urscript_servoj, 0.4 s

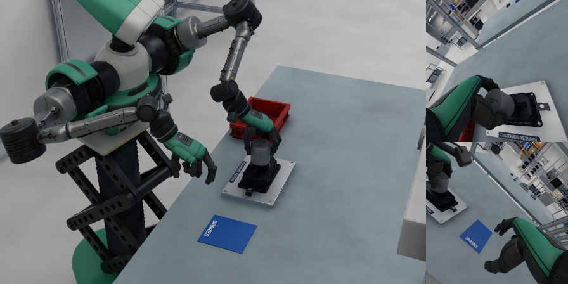R joints 113 70 -86 111 -91 70 -160, 518 -240 196, -1 0 -100, 92 40 -1, 70, tips 15 4 124, 24 90 126, 7 89 126, -10 40 66, -22 39 59. L joints 131 19 -119 101 82 -84 115, 531 62 113, 0 1 -100, -79 -61 0, 50, tips 17 -14 125, 25 -79 125, 5 -79 125, -10 -42 57, -22 -41 52. Torso joints 217. Base. Camera 1356 -1235 1151, -51 66 -55, 80 60 -2
servoj([1.9724, 1.2261, -1.4997, 1.9398, -1.5866, 1.2166, -2.7957]) # right
rq_move(69) # right
set_thumb([0.015, 0.004, 0.124]) # right
set_index([0.024, 0.090, 0.126]) # right
set_middle([0.007, 0.089, 0.126]) # right
set_ring([-0.010, 0.040, 0.066]) # right
set_little([-0.022, 0.039, 0.059]) # right
servoj([2.2791, 0.3335, -2.0716, 1.7663, 1.4362, -1.4645, 2.0126]) # left
rq_move(122) # left
set_thumb([0.017, -0.014, 0.125]) # left
set_index([0.025, -0.079, 0.125]) # left
set_middle([0.005, -0.079, 0.125]) # left
set_ring([-0.010, -0.042, 0.057]) # left
set_little([-0.022, -0.041, 0.052]) # left
set_torso([0.217])
set_base([0.000, 0.000, 0.0000])

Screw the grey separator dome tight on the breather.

servoj([1.9704, 1.2249, -1.5016, 1.9404, -1.5897, 1.2150, -2.7940]) # right
set_ring([-0.010, 0.040, 0.065]) # right
set_little([-0.022, 0.039, 0.060]) # right
servoj([2.2678, 0.6542, -2.0743, 1.9598, 1.2880, -0.9685, 1.1993]) # left
rq_move(161) # left
set_thumb([0.019, -0.061, 0.108]) # left
set_index([0.022, -0.055, 0.120]) # left
set_middle([0.005, -0.056, 0.118]) # left
set_ring([-0.010, -0.043, 0.056]) # left
set_little([-0.021, -0.041, 0.052]) # left
set_torso([0.218])
set_base([0.000, 0.000, 0.0003])
